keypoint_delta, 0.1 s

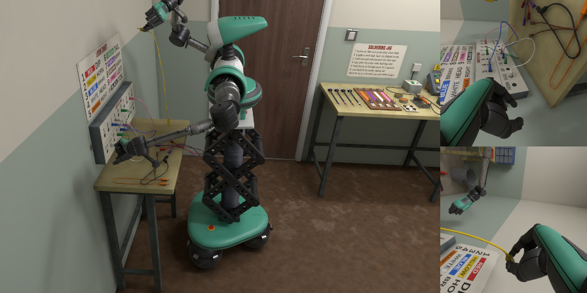R -310 326 1483, -78 56 -27, 28 -7 -96, 1, tips 13 35 124, 16 56 125, 7 45 63, -11 43 56, -22 42 51. L -404 791 1156, -75 66 2, -2 0 -100, 10, tips 15 -29 124, 15 -65 125, 6 -44 74, -10 -40 66, -21 -39 59. Base. Camera 1768, 2 52 85, 100 -4 0

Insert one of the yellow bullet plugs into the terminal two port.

R459524468516505465519505475t504524490i504478490m500500501r500500500l501500501 L499500500500501504499501495t500500500i500500500m500500500r500500500l500500500 B500500500
